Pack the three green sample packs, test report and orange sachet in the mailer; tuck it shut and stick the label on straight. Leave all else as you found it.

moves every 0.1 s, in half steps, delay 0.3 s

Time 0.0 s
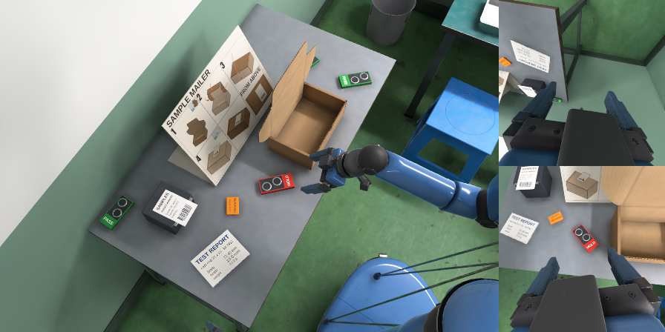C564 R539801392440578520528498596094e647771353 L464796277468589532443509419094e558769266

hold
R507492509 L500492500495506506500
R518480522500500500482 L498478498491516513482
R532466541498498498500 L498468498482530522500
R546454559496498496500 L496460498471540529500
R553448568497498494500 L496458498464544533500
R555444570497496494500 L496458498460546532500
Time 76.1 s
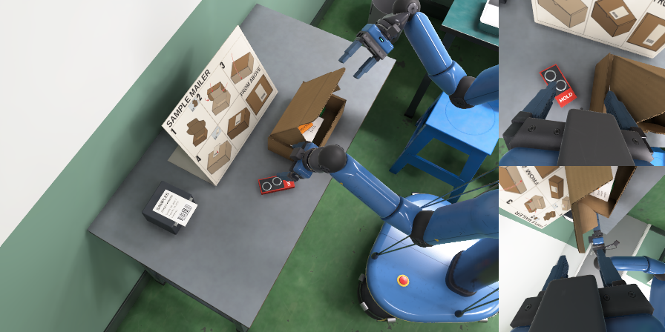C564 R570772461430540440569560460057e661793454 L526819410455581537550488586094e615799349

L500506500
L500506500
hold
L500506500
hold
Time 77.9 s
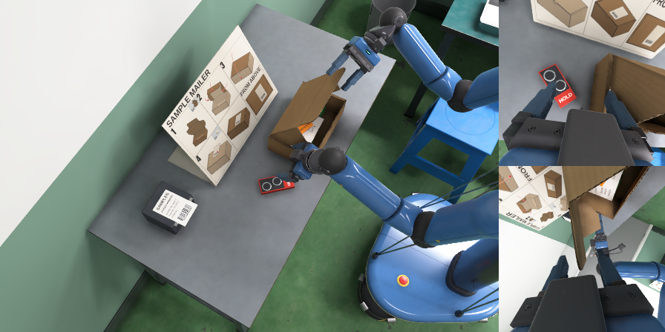C564 R560777454430540440569560460052e658793450 L525820410455581539550486586094e616799348

hold
hold
L502512500
hold
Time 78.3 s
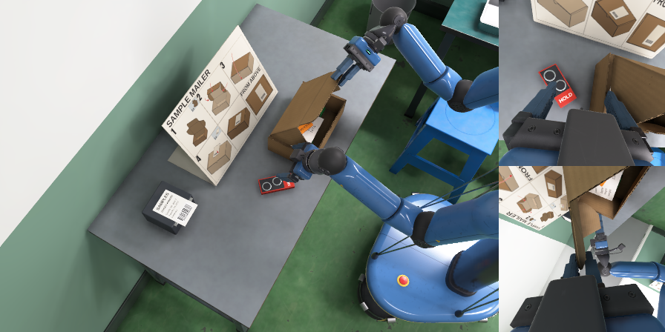C564 R561776454430540440569560460017e658793450 L525820410455581539550486586094e616799348

hold
R498502500500500502500 L500514500
R500504500505500511500
R502506498510500519500
R502508498517502528500
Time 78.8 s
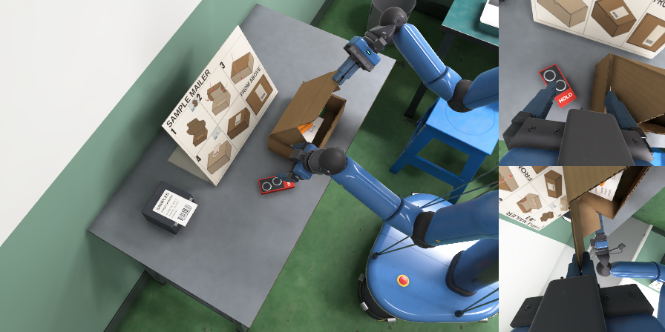C564 R561776454430540440569561460007e658793450 L526820410455581538549487586094e616799348

R502512498520502536500
R500514500522500540500
R498518502524500541497
R498522502522500540504
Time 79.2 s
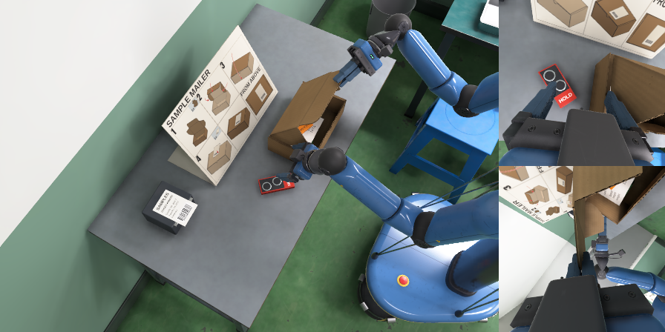C564 R561777454425535444560572465007e663796447 L525820410455581539550486586094e616799348

R496524502522502540500
R496526502522502540500
R496528502522500540500 L500516500
R496530502522500540500
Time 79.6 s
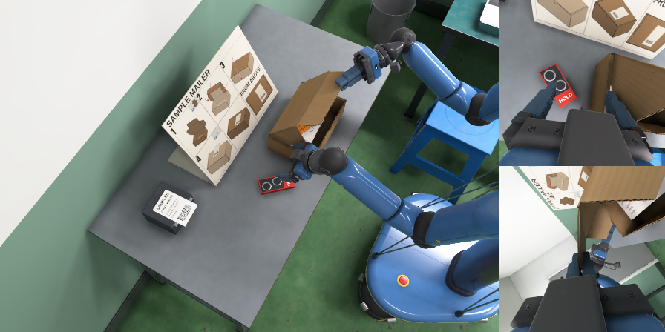C564 R563781453416519448531593483008e671799442 L525820410455581539549486586094e616799348

R494530503522500540500
R494528503522500540500
R494530503522500540500
R491528505522500540500
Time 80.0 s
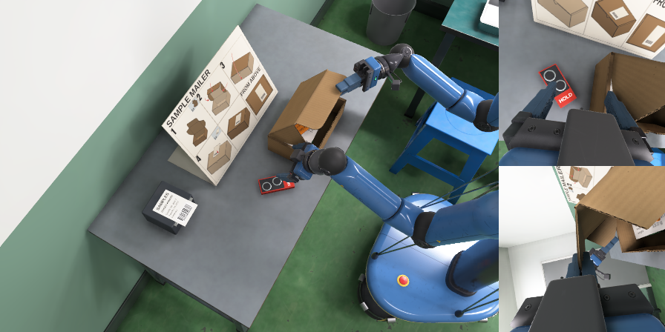C564 R563786453413501450501600500007e678801437 L525820410455580539549486586094e616799348

R487526507522500540500
R485526507522500540500
R485524507522498538500
R485520507521498534500
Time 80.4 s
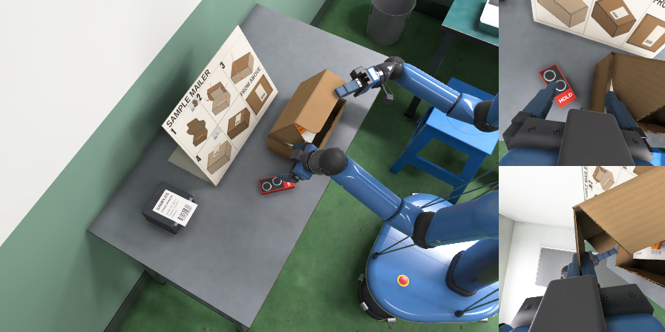C564 R562792453416483449470594518007e678801437 L525820410455580539549486586094e616799348

R485518509519500532500
R487514507515500526500
R489508505510498515531
R494504503505498507500 L500514500
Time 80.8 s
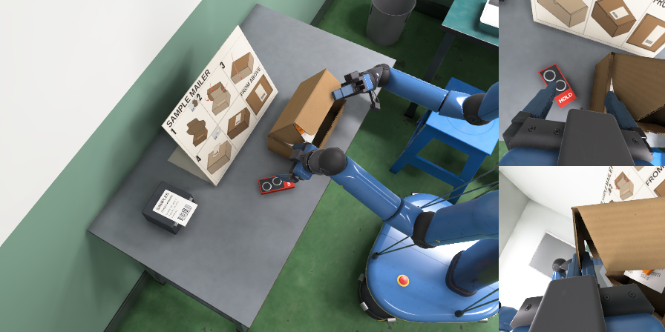C564 R560796455423468445446578531007e671799442 L525820410455581539549486586094e616799348

R496502502
hold
hold
hold
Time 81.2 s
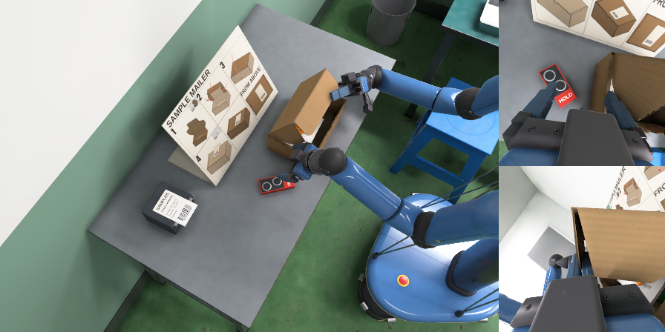C564 R559798455426464443438569536007e665797446 L525820410455581539550486586094e616799348

hold
hold
R500504504
R513510513
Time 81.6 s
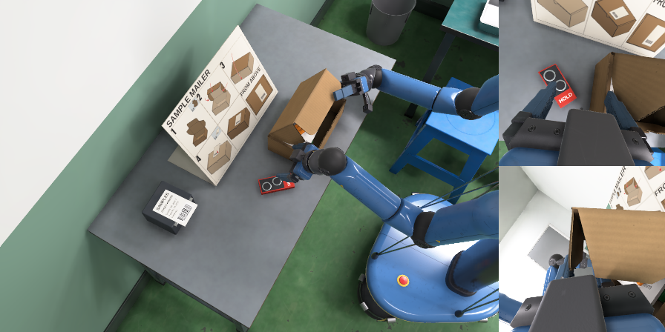C564 R559798455427464442438569536035e665797446 L525820410455581539550486586094e616799348

R529516527
R539522534
R540522536
R535520532
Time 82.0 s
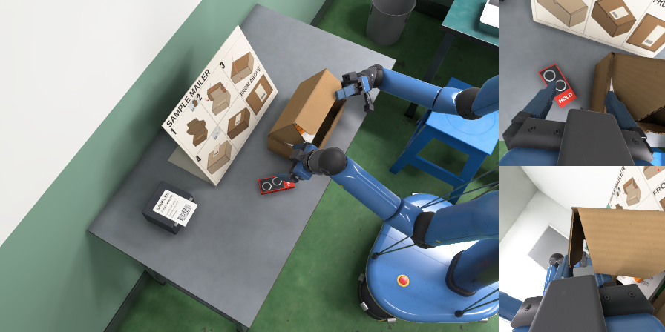C564 R561799457427464442438569536038e666797446 L525820410455581539550486586094e616799348

R527516527
R515510514
R504504504
hold
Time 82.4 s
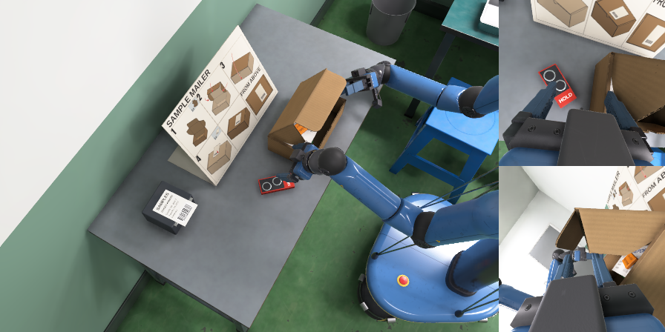C564 R569803463427464442438569536038e669798448 L525820410455581539550486586094e616799348

hold
hold
hold
R496502502
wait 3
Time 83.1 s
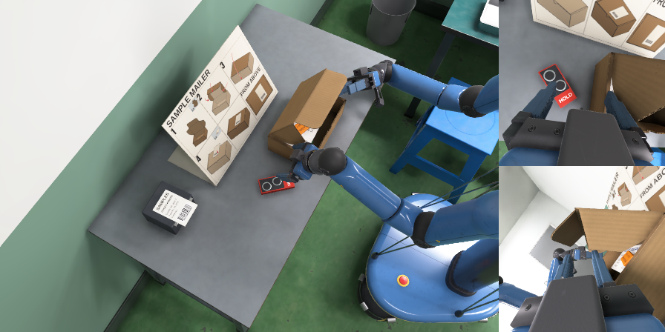C564 R571804465427464442438569536038e669798448 L525820410455581539550486586094e616799348

R503496492508508501500
R510490485520516502500
R517484474534524503500
R519480468546532503520
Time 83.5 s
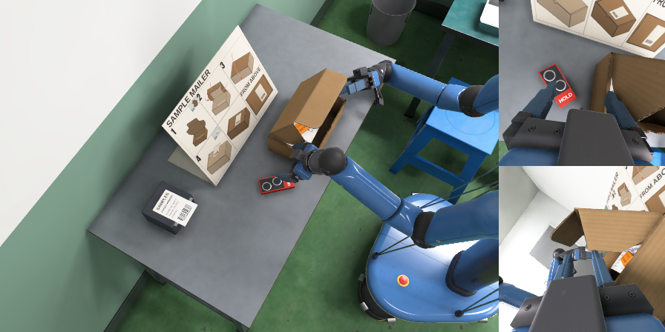C564 R570804464426464443438569537038e669797448 L525820410455581539550486586094e616799348

R522478466554536502500
R522478466558534500500
R519478468561532496500
R517476472563530492500
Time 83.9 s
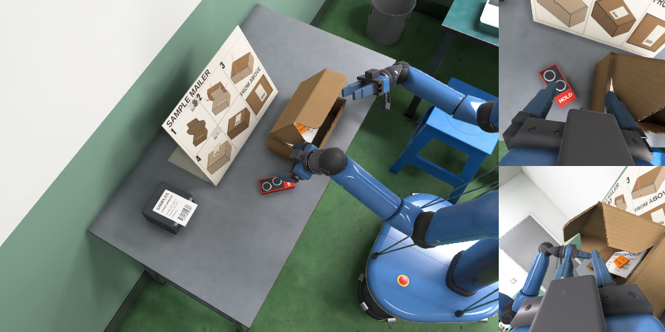C564 R575800458415479451448552568038e681802437 L525820410455581539550486586094e616799348

R513474471564528488500
R509472475564524486500
R500470480560520482500
R490470485559516478500
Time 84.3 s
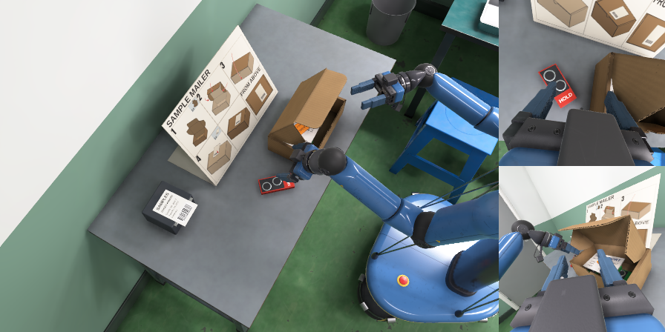C564 R579795451405503468469513594058e697803424 L525820410455581539550486586094e616799348

R477470490561514474500
R468470499561512470500
R461472508560508464500
R454478515556504460500
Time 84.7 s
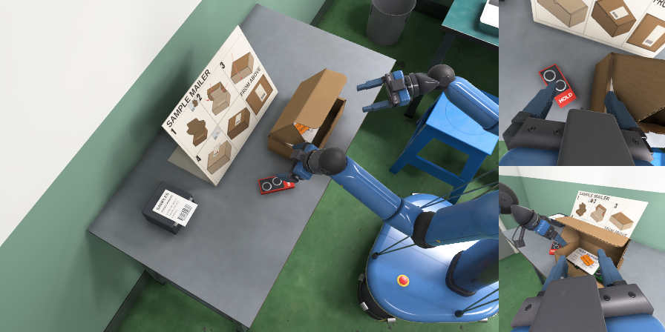C564 R579787446404527489481471594058e703802422 L525820410455581539549486586094e616799348

R450480519553500455500
R448480521550496449500
R443480522544492446500
R437480522538488444500
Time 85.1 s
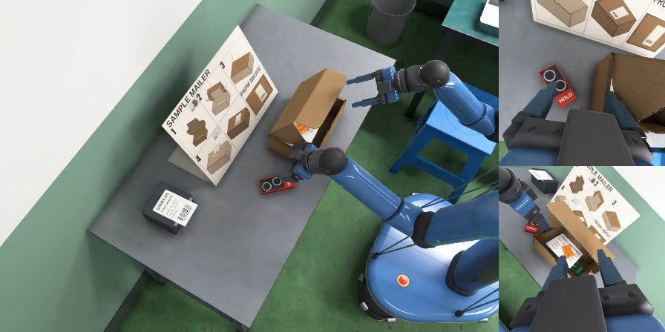C564 R570781448415552512472438574058e684803429 L525820410455581539550486586094e616799348

R438486520527486449500
R440494516518486458500
R461510510511490475500
R485524505503496490500
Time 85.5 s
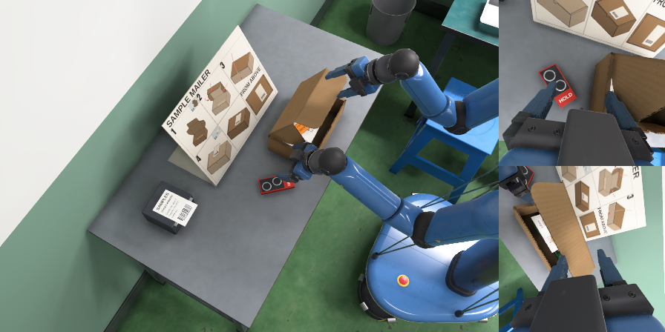C564 R557777452440575527441435549058e650793431 L525820410455581539550486586094e616799348

R506534499498500496500
R517536492496500496500
R519540488496500496500
R517542490496500496500
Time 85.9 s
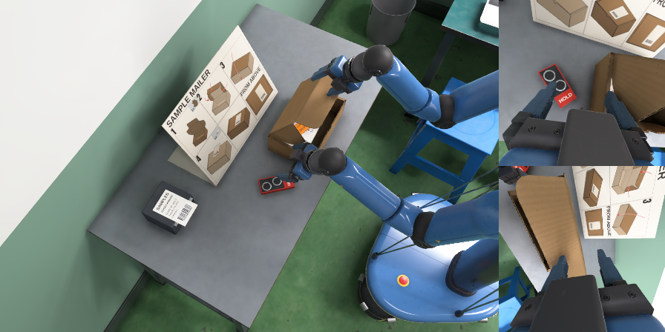C564 R551780454451583529428444541058e638785432 L525820410455581539550486586094e616799348

R513544491495500493500
R511544493495500493500
R506546497497500494500
R504546498497500494500
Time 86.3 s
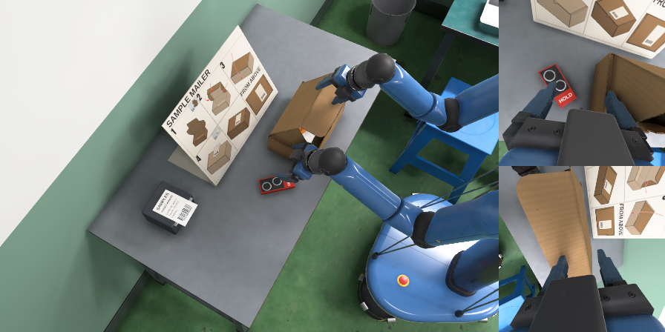C564 R555788451454585527427447543058e643788431 L525820410455581539550486586094e616799348

R502546498497500494500
R498546500
R489540507
R478534514
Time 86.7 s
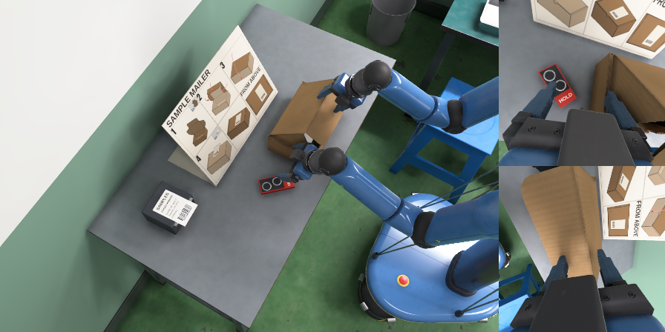C564 R557798450459588524424453544058e647791431 L525820410455581539550486586094e616799348

R476526514495500491500
R481518510490500483500
R489520507493500487500
R498530502
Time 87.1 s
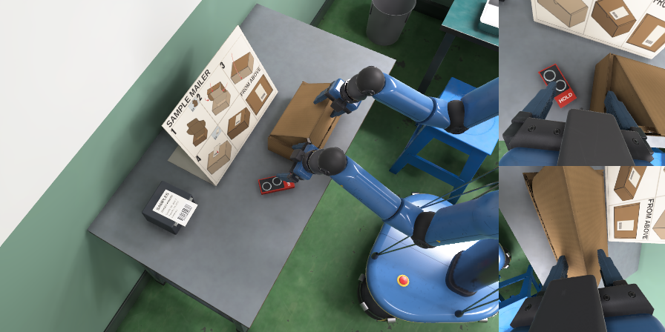C564 R555806451461589523423455545059e648792431 L525820410455580539549486586094e616799348

R508532497504500504500
R515526491507500513504
R519522488508500517500
R524514486512500519508
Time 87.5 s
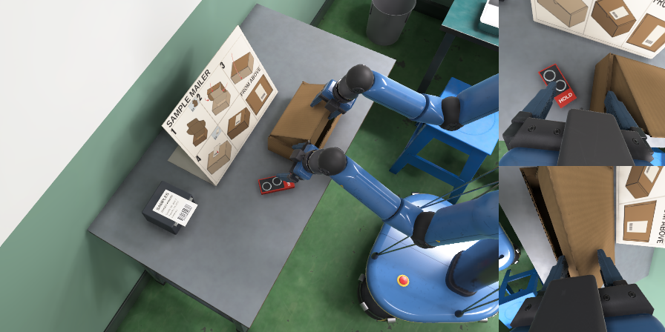C564 R554810452467593519420462546059e644789433 L525820410455581539549486586094e616799348

R528516485509500513500
R530524483503500506500
R524532484
R515540490
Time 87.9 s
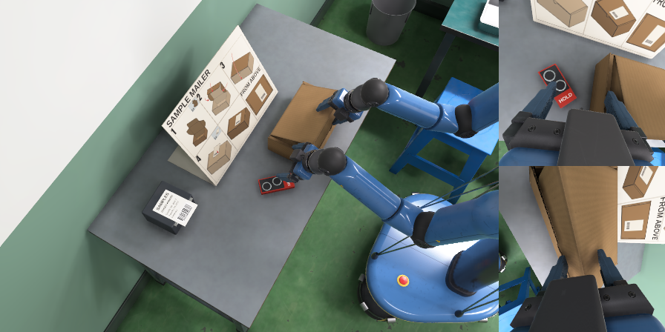C564 R559814449456586526426449543061e656795430 L525820410455581539550486586094e616799348

R509542495
R504540496
R500526498
hold
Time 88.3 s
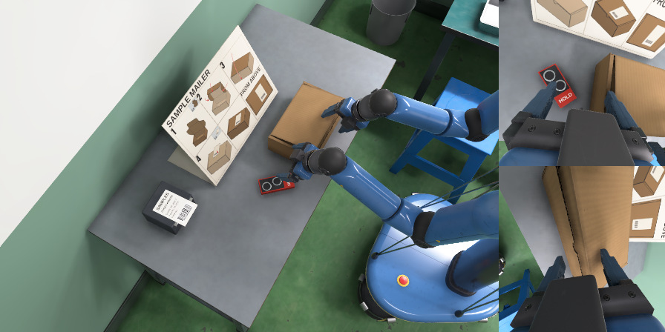C564 R563821446454585527427447542069e665799428 L525820410455581539550486586094e616799348

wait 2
R500504500
R500506502
R498508502
hold
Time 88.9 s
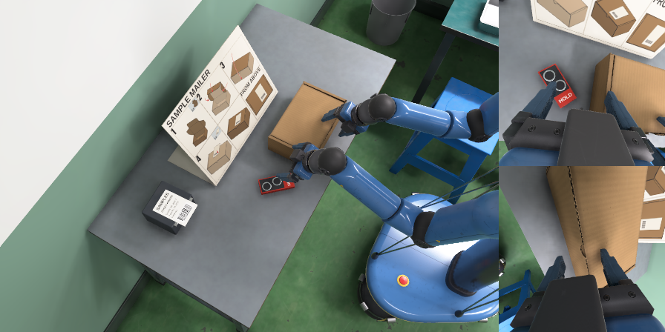C564 R564825446454585526427447543069e667799428 L525820411455581539550486586094e616799348

hold
R502484498 L500492498
R507458495500496498460 L499468494494502499460
R515432488500478502460 L495442493487504505460
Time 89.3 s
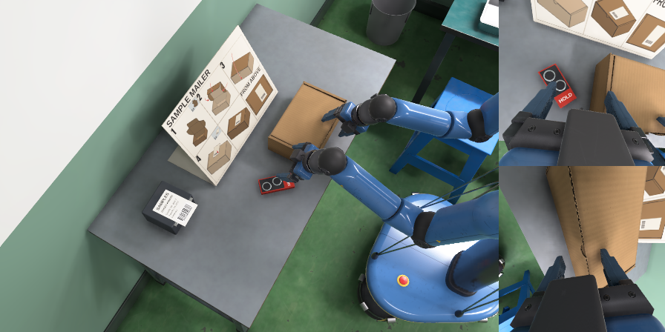C564 R564826446453584527427446542069e667799428 L525820410455581539549486586094e616799348

R529426477502460502460 L495434491483506510460
R539446472502454504500 L499444492483508508500
R543474470502456504500 L499460494487506507460
R537492474502466502460 L498480498494502503460
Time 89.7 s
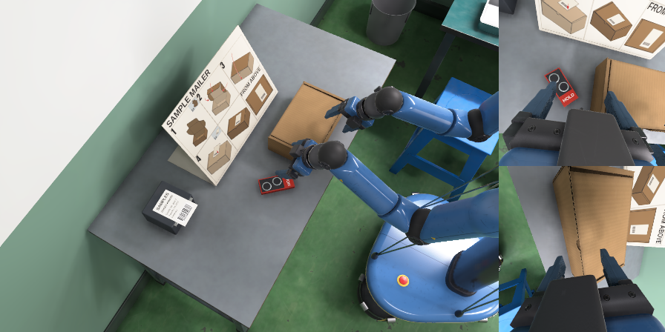C564 R566815444450584521423446533068e667800428 L525812409454582534551493585094e613798350

R526498481500478502460 L498494500498500500470
R513502489500490502472
hold
hold
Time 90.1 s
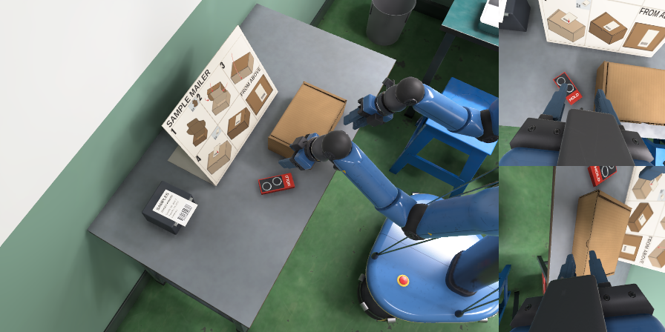C564 R574809438445583508418444510028e675801428 L525804408452583530554501584054e610797353

hold
hold
hold
hold
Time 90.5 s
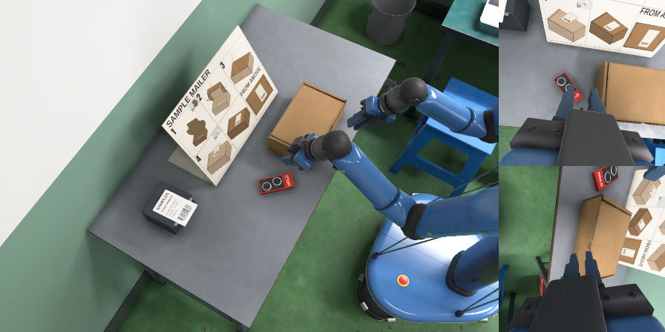C564 R576810437443582505418443507016e678802428 L524804408452583529554501584029e610796353

hold
hold
R502498498
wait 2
R502500500
hold
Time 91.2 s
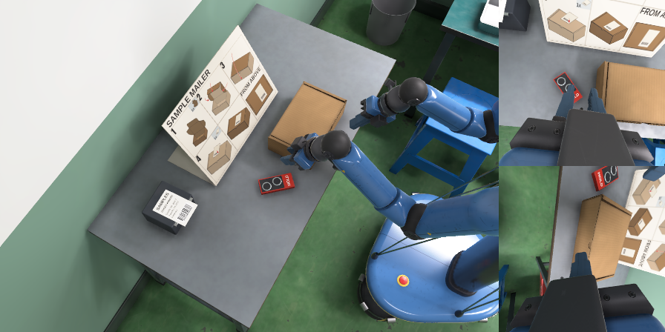C564 R576809437443582505418443507000e678802428 L524804408452583529554501584029e610796353

L500502500
R500508500e498508500 L500510500e500510500
R500524500e498524500 L500524500e500526500
R500538500e500538500 L500538500e502538500
R500548500e502542500 L500548500e504542498
R500550500e504542500 L500548500e504542496
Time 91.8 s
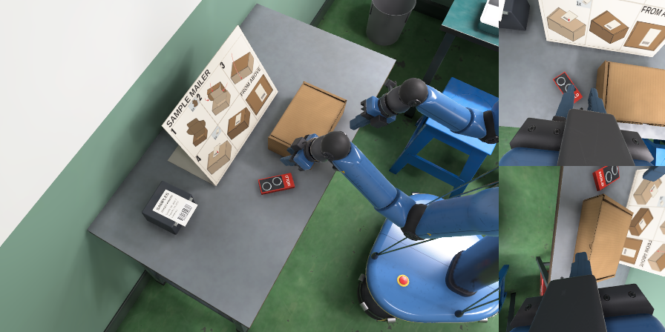C564 R576811437444582505418443507000e678803428 L524806408452583529554501584029e610797353

R500542500e500540500 L500542500e502540498
R500538500e498540500 L500538500e500540500
R500538500e498540500 L500538500e500540500
R500532500e496540502 L500530500e498538502
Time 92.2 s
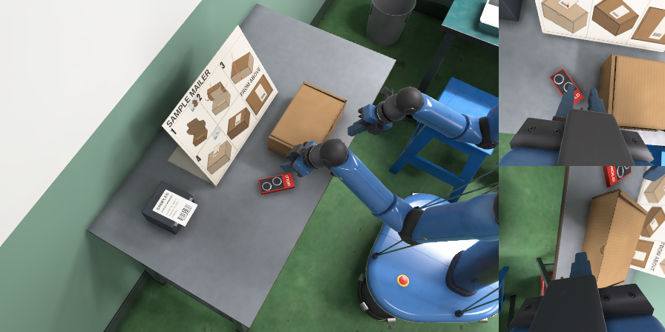C564 R576822437444582505418443507000e679811428 L524817408452583529554501584029e610806352

R500518500e492530501 L500516500e496528504
hold
hold
hold
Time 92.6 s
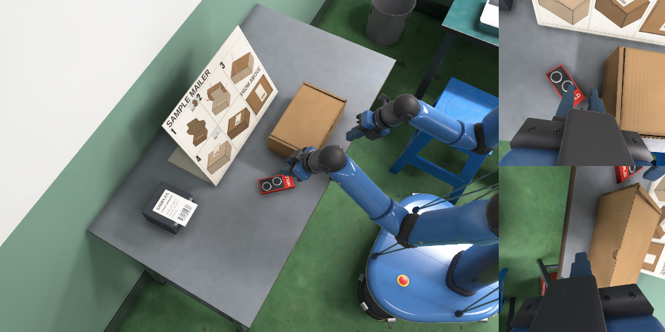C564 R576829437444582505418443507000e678820428 L524824408452583529554501584029e610815353

hold
L498502498
L481502488508492503500
L460500476518482504500
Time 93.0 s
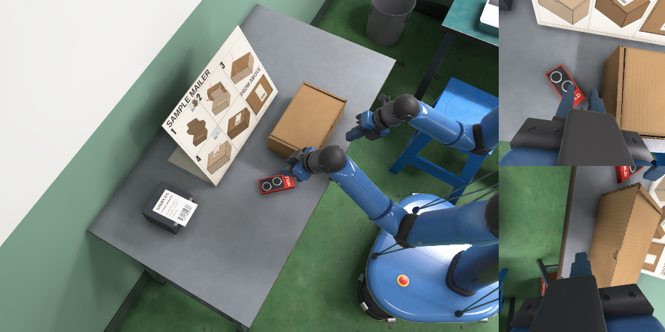C564 R576829437443582505418443507000e678822428 L524824408452583529554501584029e610816353

L435500463529472507500
L416498453541462508500
L413498449550458507500
L417496451554458508500
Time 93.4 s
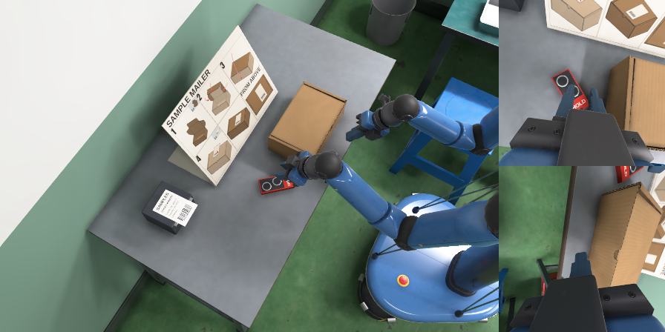C564 R576830437443582505418443507000e678822428 L520825405449580531549497587029e609817351

L422496454557460508500
L424496454560462506500
L424496454560466506500
L424494456562470504500
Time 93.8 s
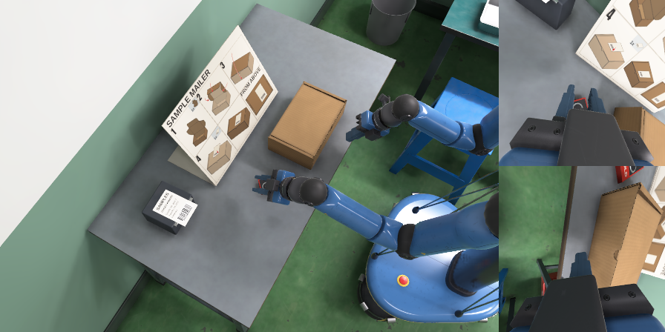C564 R576830437444582505418443507000e678822428 L499824394432562540519461590029e609818345

L424494456566474505500
L424494454566476505500
L427494452560482502500
L428496454556486502500
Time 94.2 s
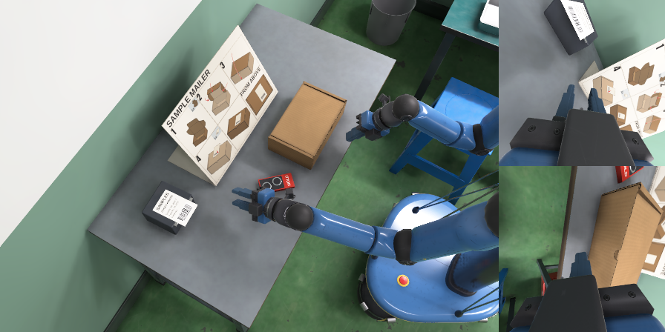C564 R576830437443582505418443507000e678822428 L484824385421542545502428570029e607817341

L432496457550488503500
L440498460544492503500
L451498467534496501500
L466498476520498502500
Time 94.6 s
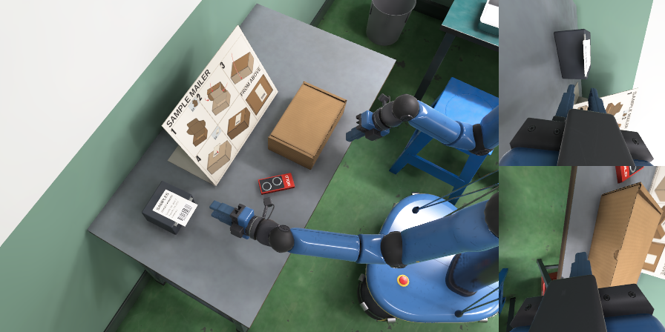C564 R576830437443582505418443507000e678822428 L466823374413516547496403525029e598814338

L481496486510498501500
L492498495
hold
hold
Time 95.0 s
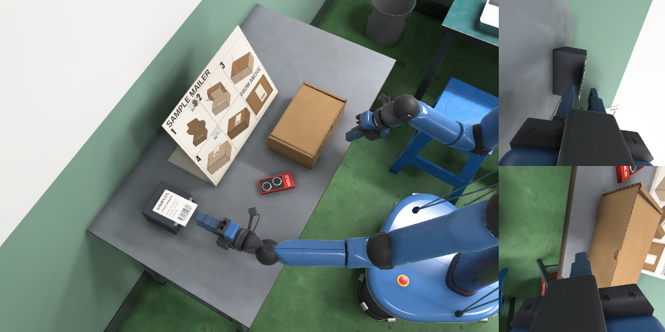C564 R576830437444582505418443507000e678822428 L457822367412504547497400504029e588808336

L483500512502500498500
L466500521
L466498521502500500500
L472502517
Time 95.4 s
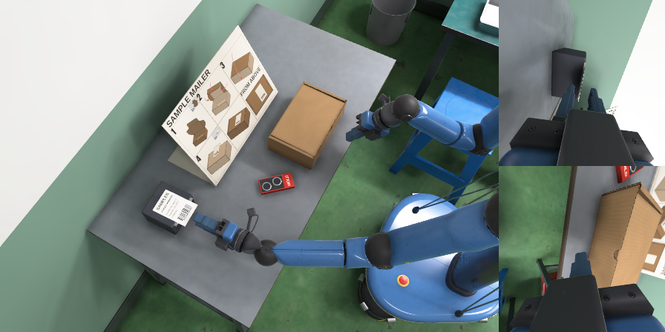C564 R576830437443582505418443507000e678822428 L455822367412504546497400502029e587807336

L485500509
L496498502
hold
L500498500500500500471
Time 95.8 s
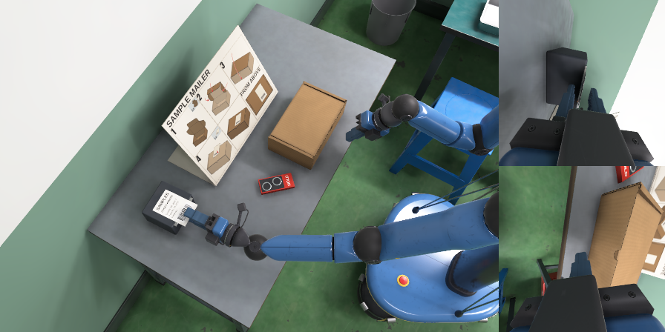C564 R576830437444582505418443507000e678822428 L448822371412503547497400501029e578800338

L500500500
hold
hold
hold
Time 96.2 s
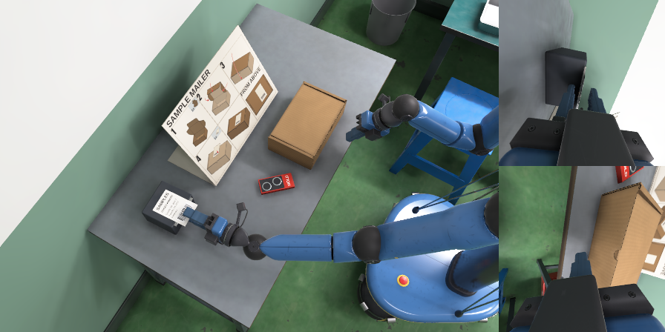C564 R576830437444582505418443507000e678822428 L448822371412503547497400501029e577800338

hold
L502496500
L506478499
L511462495
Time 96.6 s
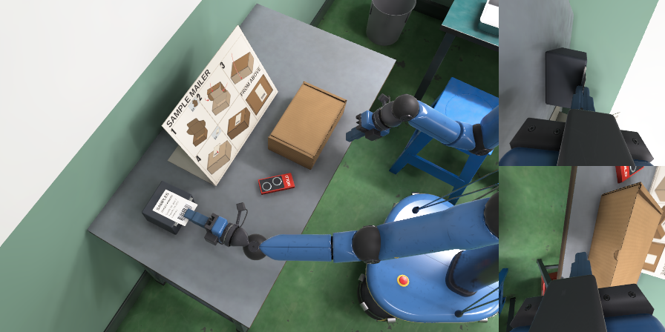C564 R576830437444582505418443507000e678822428 L448822371412503547497400501000e577800338

L511460493
L509468493
L504480496
hold
